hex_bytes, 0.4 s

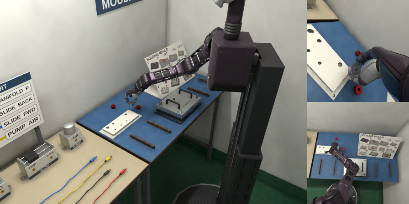R -138 971 1401, -1 100 1, -91 -1 42, 26, tips 12 20 104, 20 58 105, 6 58 105, -8 34 48, -18 34 44. Base. Camera 1070, 0 57 82, 100 0 0

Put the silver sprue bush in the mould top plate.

52151B6638118008B9DE180080080080080080080080080080180B7F47FA8117F3800800800
